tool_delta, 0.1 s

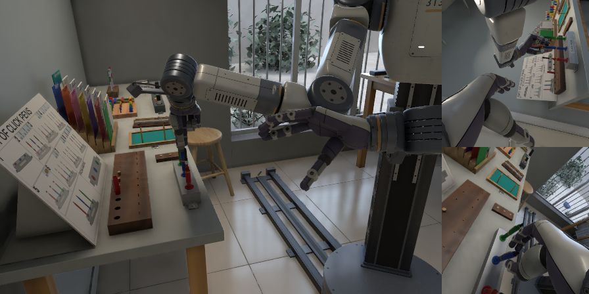R -115 324 795, 1 100 -1, -9 1 100, 23, tips 15 28 124, 24 66 125, 7 66 125, -10 41 60, -22 41 55. L 105 245 519, -83 52 -19, 47 49 -74, 96, tips 15 12 123, 21 -106 124, 4 -106 125, -13 -107 122, -28 -104 102. Base. Camera 453, -1 39 92, 100 4 0

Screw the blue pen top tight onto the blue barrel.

R499500500499501443499t500500500i500500500m500500500r500500503l501498503 L500500500 B500500500
